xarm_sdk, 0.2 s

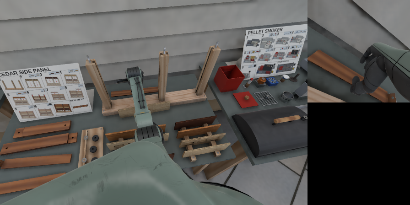R 245 736 724, -2 3 -100, 33 94 2, 32, tips 21 21 132, 21 92 134, 8 52 90, -13 48 80. Base. Head 63 54. Camera 63 65 1470, 27 53 -81, 89 -45 0
arm.set_servo_cartesian([244.6, 736.0, 723.8, 178.8, -1.9, 160.8])
arm.set_gripper_position(239)
arm.move_thumb(21.1, 20.6, 132.1)
arm.move_index(21.1, 91.7, 133.6)
arm.move_middle(7.8, 52.5, 89.8)
arm.move_ring(-13.2, 48.4, 79.9)
base.move(0.0, 0.0, 0.0)
head.move(63.0, 53.8)

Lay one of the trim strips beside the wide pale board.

arm.set_servo_cartesian([262.6, 720.5, 724.1, 179.1, -0.2, 160.8])
arm.set_gripper_position(244)
arm.move_thumb(20.6, 20.3, 131.9)
arm.move_index(21.3, 91.4, 133.4)
arm.move_middle(7.6, 52.5, 89.5)
arm.move_ring(-13.2, 48.4, 79.8)
head.move(62.9, 53.8)
